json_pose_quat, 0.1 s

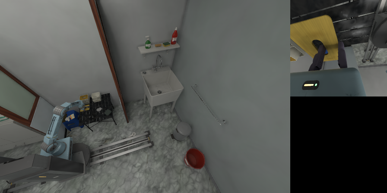R 530 -288 609, 0 0 -100, -100 0 0, 35. Base. Camera -524 -911 2057, 57 -18 -80, -30 -95 0
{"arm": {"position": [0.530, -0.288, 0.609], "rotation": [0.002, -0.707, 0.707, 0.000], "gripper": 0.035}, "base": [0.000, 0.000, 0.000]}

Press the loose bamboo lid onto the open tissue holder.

{"arm": {"position": [0.530, -0.288, 0.608], "rotation": [0.002, -0.707, 0.707, -0.001], "gripper": 0.032}, "base": [0.000, -0.006, 0.005]}
